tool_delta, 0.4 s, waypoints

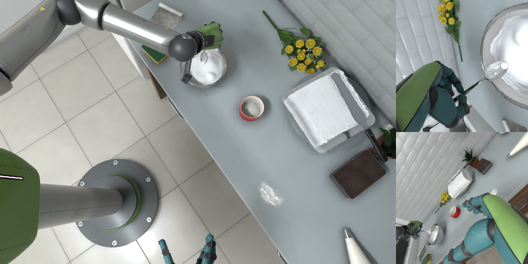R -37 688 -109, -9 15 98, 97 23 6, 96, tips 15 -12 123, 21 106 124, 4 106 125, -13 107 122, -28 104 102. L 12 805 535, -20 64 75, -98 -20 -9, 0, tips 18 -37 107, 19 -55 107, 7 -44 67, -11 -42 106, -21 -41 54. Camera 969, -1 97 23, 100 2 0

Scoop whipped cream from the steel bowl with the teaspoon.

R500500500 L499504507500500500500t500498499i501504498m500500500r500497502l500500500
